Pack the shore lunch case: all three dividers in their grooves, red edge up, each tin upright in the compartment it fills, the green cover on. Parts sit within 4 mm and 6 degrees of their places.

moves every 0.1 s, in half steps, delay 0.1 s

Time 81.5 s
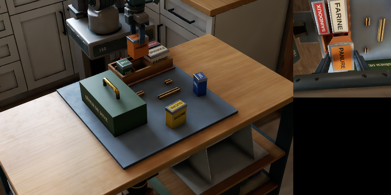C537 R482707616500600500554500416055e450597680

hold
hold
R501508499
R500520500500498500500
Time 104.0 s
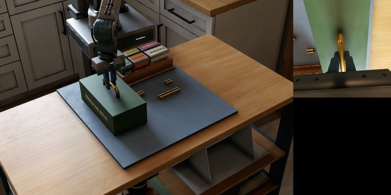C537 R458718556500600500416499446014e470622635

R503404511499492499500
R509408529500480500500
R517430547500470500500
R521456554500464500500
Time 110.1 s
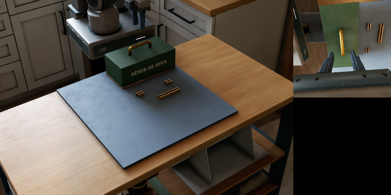C537 R484695624500600499555499416041e441596690

hold
hold
hold
hold
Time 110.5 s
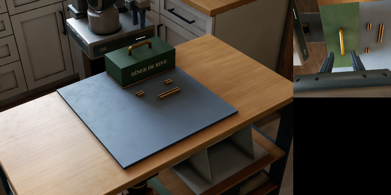C537 R484695624500600499555499416041e441596690

done
